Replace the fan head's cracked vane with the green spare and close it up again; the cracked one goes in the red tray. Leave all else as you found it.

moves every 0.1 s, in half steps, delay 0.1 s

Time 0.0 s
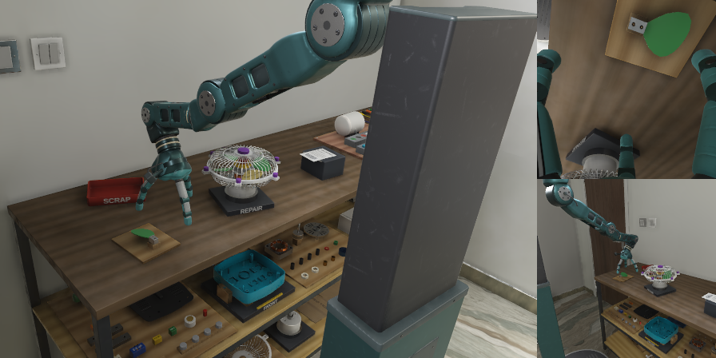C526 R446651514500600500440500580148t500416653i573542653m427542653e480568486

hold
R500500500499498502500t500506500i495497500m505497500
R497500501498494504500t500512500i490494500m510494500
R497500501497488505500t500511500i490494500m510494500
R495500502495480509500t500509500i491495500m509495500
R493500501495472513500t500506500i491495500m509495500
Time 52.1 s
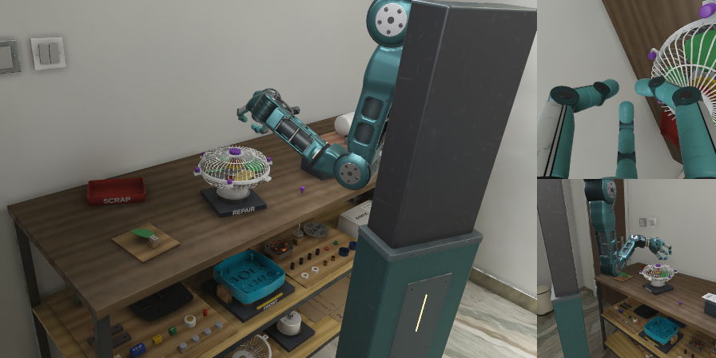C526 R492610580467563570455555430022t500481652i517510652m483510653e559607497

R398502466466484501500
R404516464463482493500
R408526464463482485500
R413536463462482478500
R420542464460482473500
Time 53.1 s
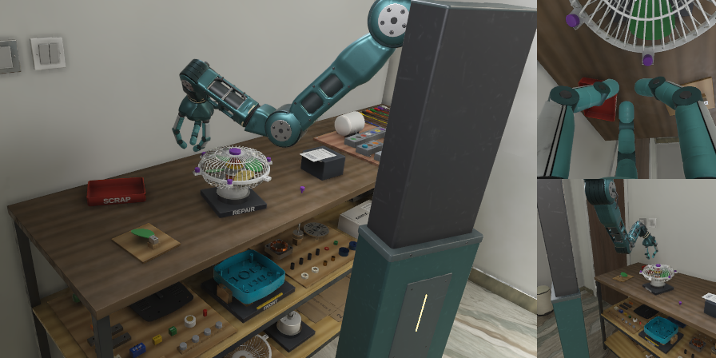C526 R452625559488599507488506401022t500481652i517510652m483510653e517589513

R515534488491498487500
R518530491496498489500
R514524494497500492500
R507514495
R504508497499500497500
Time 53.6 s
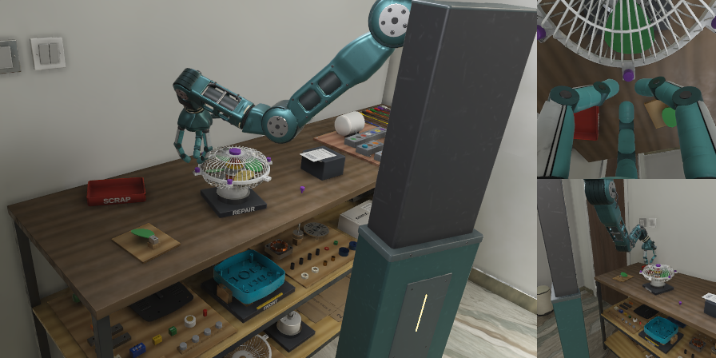C526 R456633555499600501490500401022t500481652i517510652m483510653e515587514

R503504499
hold
hold
R504512502
R504524502
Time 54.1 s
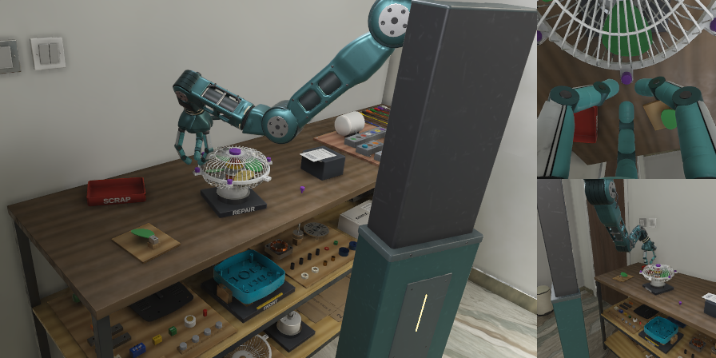C526 R456634555500600500490500401022t500481652i517510652m483510653e515587513

R504528502
R502522501
R502516501
R500510500
R500506500
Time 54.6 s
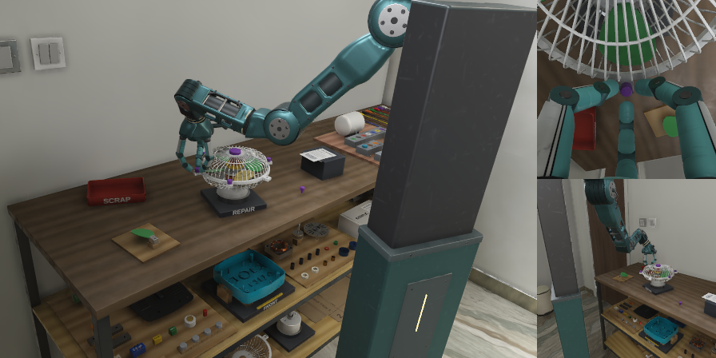C526 R457640555500600500490500401022t500481652i517510652m483510653e516588513

R500504500
hold
hold
hold
R502498501t500505500i496498500m505497499
hold
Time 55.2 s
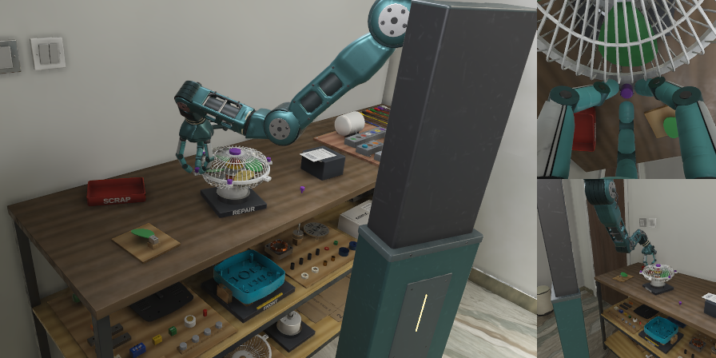C526 R457641555500600500490500401022t500481652i517510652m483510653e516588513

R502502501t500505500i496498500m505497500
Rt500505500i496498500m504498500
Rt500499500i496498500m504498500
R501502498t500499500i501500500m505497500
Rt500506497i494496496m506496496
Rt500515493i484491490m515491490
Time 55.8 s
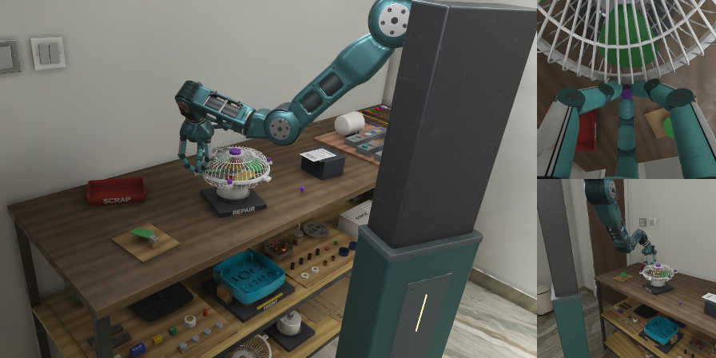C526 R457641556500600500490500401012t500485653i513508653m489506653e516588513

R502502501t500522488i475486483m523487482
Rt500517491i481489488m518489487
Rt500515492i482489489m517490488
R500496500
R500492500t500516492i481488488m518489488
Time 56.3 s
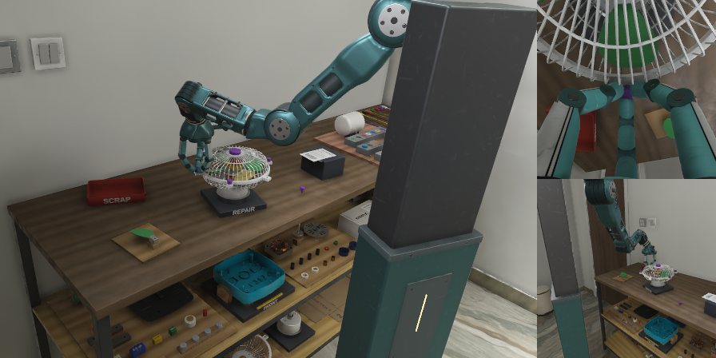C526 R457641556500600500490500401008t500488652i512507652m491505652e516589513

R500486500t500515492i482489489m517490489
R500482500t500517490i480487486m519489486
R500482500t500519489i477486484m522487484
R498484499t500521488i475485482m524486482
R500490500i475485482
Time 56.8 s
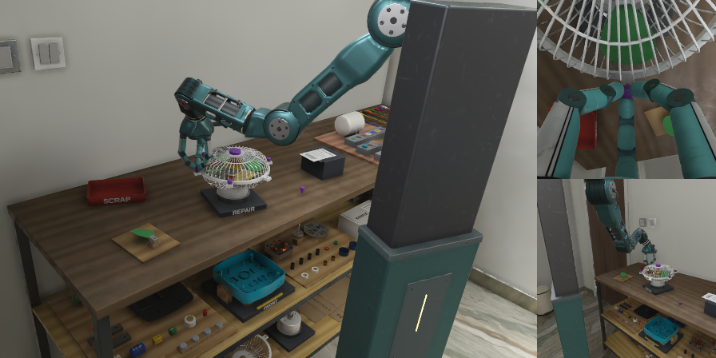C526 R457638556500600500490500401008t500488652i512507652m491505652e516588513

Rt500515492i482488488m517490488
Ri482489489m517490489
Ri482488489
Ri482488488
Ri482488488
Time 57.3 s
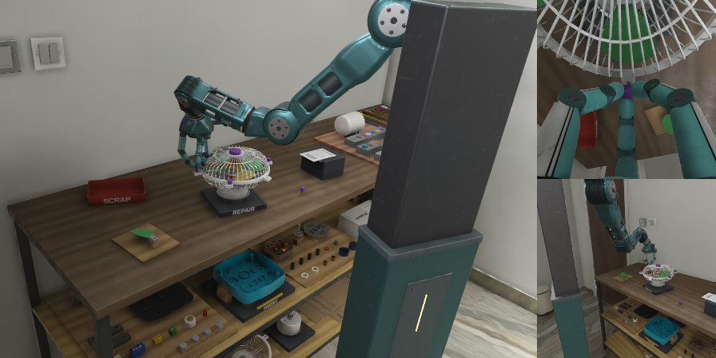C526 R457637556500600500490500401008t500488652i512507652m491505652e516588513

Ri482488488
Ri482488488
R500498500i482488488
R500496500i482488488
R500490500i482488488
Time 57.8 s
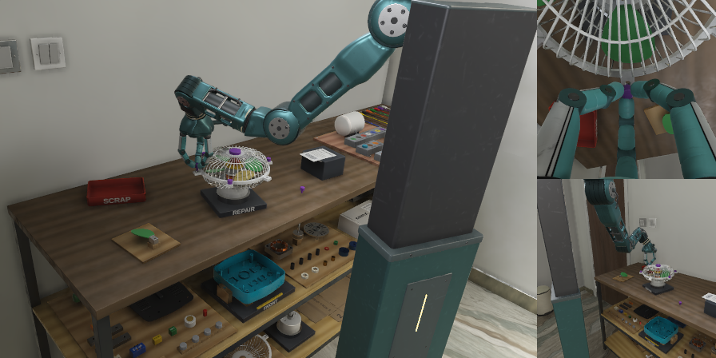C526 R457637556500600500490500401008t500488652i512507652m491505652e516588513

R500480500i482488488
R505466503500502500500i482488488
R515452510500504500500i482488488
R532446521500508500500i482488488m517490489
R553448532498512499500i482488488
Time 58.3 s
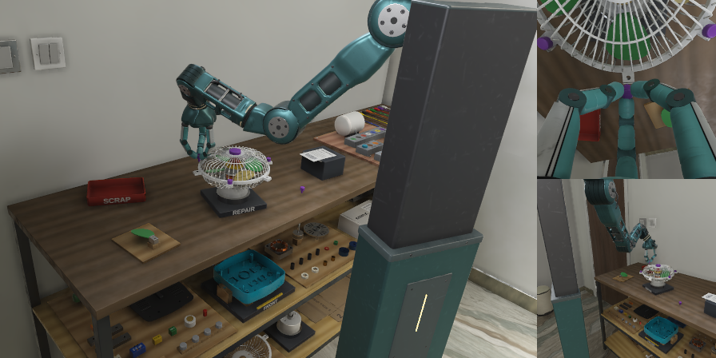C526 R459629557500600501488500401008t500488652i512507652m491505652e516588514

R573456542498518499500i481487487m518489487
R585466550500522500500t500518490i479485485m520488485
R592480553500524500500t500520489i477484483m523486483
R594488554499524497500t500521488i475484482m524486482
R595500551499524497500i475483482
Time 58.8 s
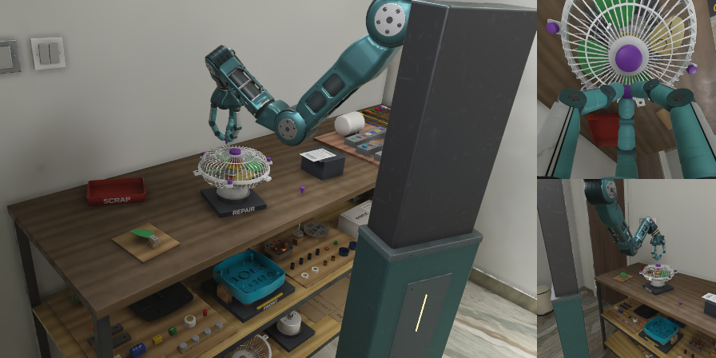C526 R480619570499600500470500405008t500488652i512507652m491505652e523591520

R594514548501524498500t500518489i478485484m521488485
R595526546500524500500t500515492i483487488m516490489
R593532547500522500500i483487488m516490489
R590542544501522498500i483487488
R583554540501520498500i483487488
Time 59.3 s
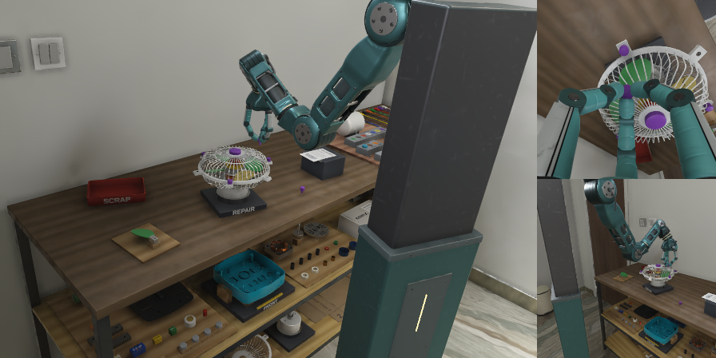C526 R504625583499600500450499413008t500488652i512507652m491505652e535595525

R575566534500518500500i483487488
R568580530500518500500i483487488
R559588525501516498500t501517491i480486486m519488487
R550594521503512499500t501519490i478484484m521487485
R541596516503510499500t501521487i476483481m524486482
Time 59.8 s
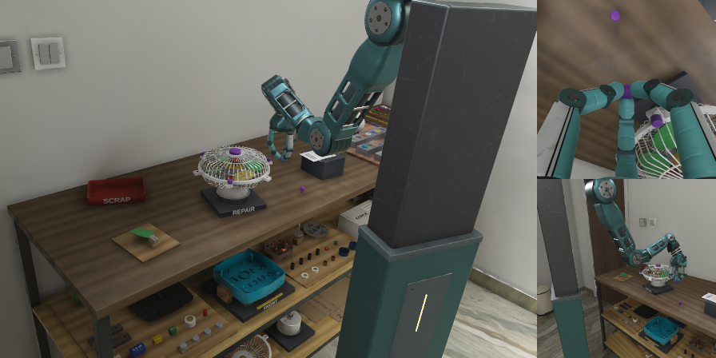C526 R523645592500600499437499423008t500488652i512507652m491505652e546599524

R534590513502508501500i476483481m523486482
R524576510500506500500t501521488i476483482
R517558506500504500500i476483482
R509538505t501520488i476483482
R504524502t501518490i479484485m520488486
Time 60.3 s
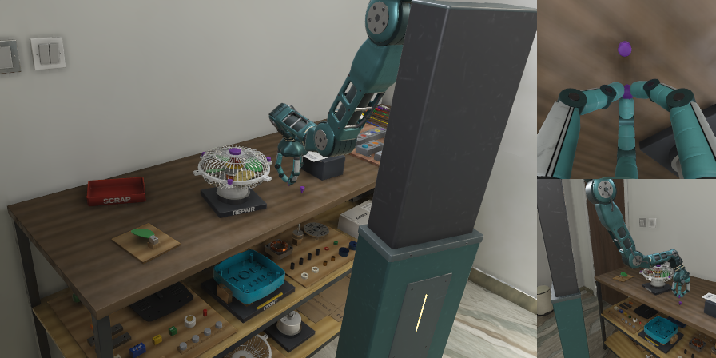C526 R530666595500600499432499427008t500488652i512507652m491505652e549600525

R500516500t501515492i483487488m516490489
R500512500t501515492i483487488
R500512500t501515492i483486488
R500508500t501515492i483486488
R500504500t501515492i483486488
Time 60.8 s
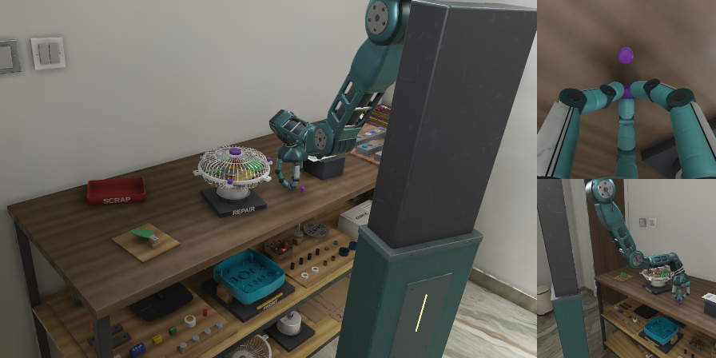C526 R530670595500600500432499427008t500488652i512507652m491505652e549599525

Rt501516491i482486487m517489488
Rt501518490i480484485m520488486
Rt501520489i477483483m522487484
Rt501521488i476482482m523486483
Rt501521488i476482482m523486483
Rt501521488i476482482m523486483
Rt501521488i476482482m523486483
Rt501521488i476482482m523486483
R498500499t501521488i476482482m523486483
Rt501521488i476482482m523486483
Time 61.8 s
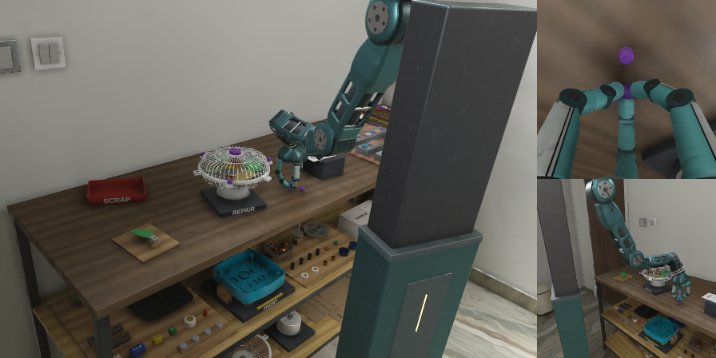C526 R530670595500600500432500427008t500488652i512507652m491505652e549599525

Rt501518489i479484484m520488485
Rt501515492i484486488m516490490
Rt501515492i484486488m516490490
Rt500508496i491492495m508495495
Rt500501500i499500500m501500500
Rt500499500i501500500m499500500
Rt500499500i501501500m499501500
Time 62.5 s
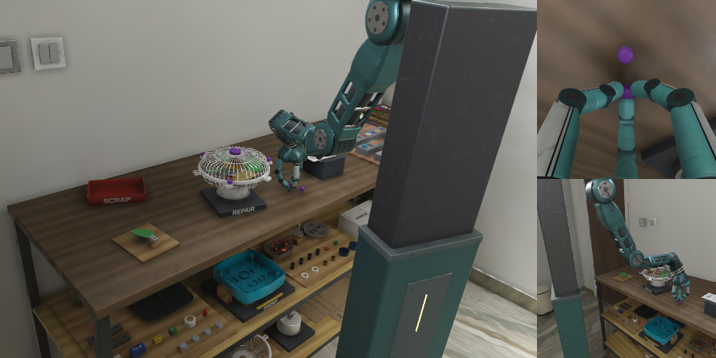C526 R530669595500600500432500426010t500487653i513508653m489506652e549599525

Rt500498499i501501499m499501499
Rt500498499i502501499m498501499
Rt500496499i503502499m497502499
Rt500497500
Ri501501501m497502501
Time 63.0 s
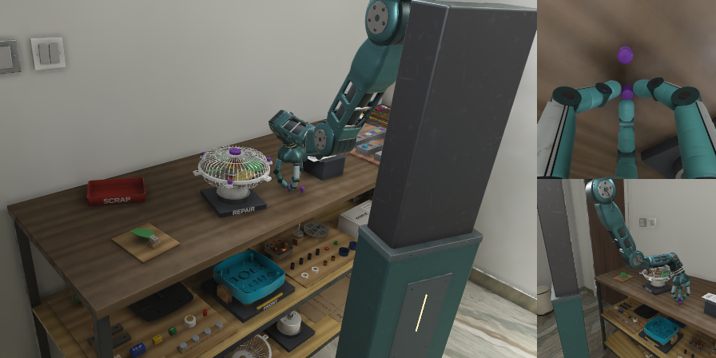C526 R530670595500600500432500426017t500483652i516509651m487508651e549599525

Rt500499501
Rm498501501
Rt500499500
hold
R500498500
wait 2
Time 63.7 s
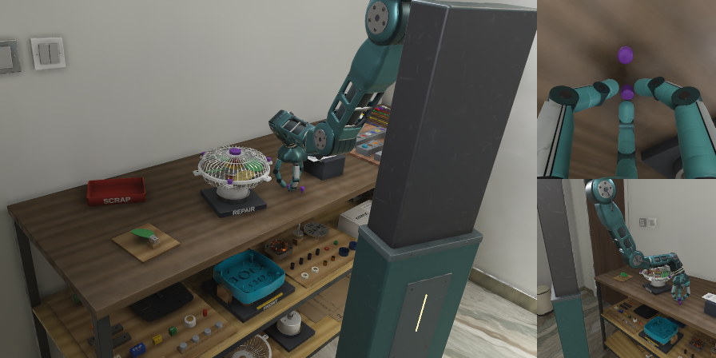C526 R530670595500600500432500426021t500481652i517510652m484509652e549599525

hold
R500494500
R500488500
R498476499
R496460495500498500500
R491440491500492500500
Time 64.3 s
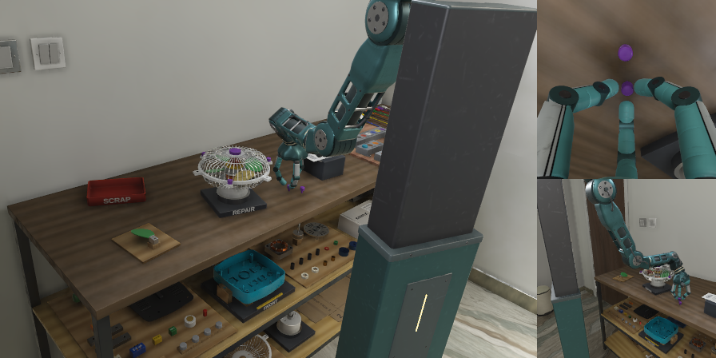C526 R530667595500600500432500427021t500481652i517510652m484509652e549600524

R487426486500488500500
R480414481500482500500
R474406476500478500500
R466408469498472499500
R459416461498464499500
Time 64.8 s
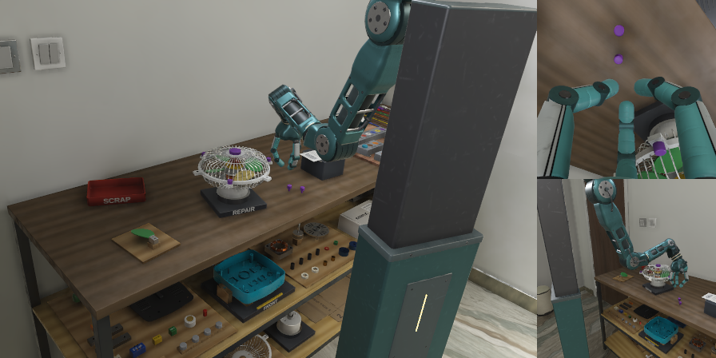C526 R526646591500600501442500418021t500481652i517510652m484509652e549601520

R450428452500456500500
R444442442500450500500
R437458434498444499500
R433472428498438499500
R431484424497436501500
